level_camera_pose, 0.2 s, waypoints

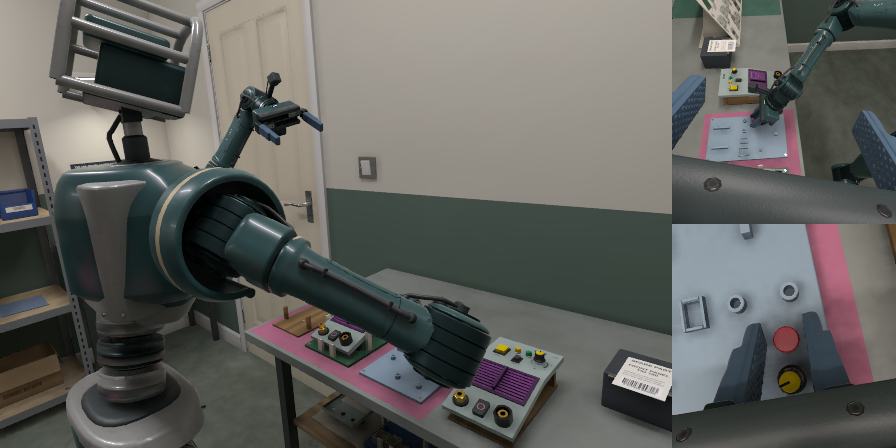R 188 528 839, 42 81 42, 70 1 -71, 29. L -90 6 1016, 58 43 -70, -81 19 -55, 110. Base. Camera 547, -2 22 97, 100 7 0
R547632460542581542570501429029 L477502504558543430419519445110 B500500500

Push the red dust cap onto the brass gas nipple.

R547632460542581541570500429029
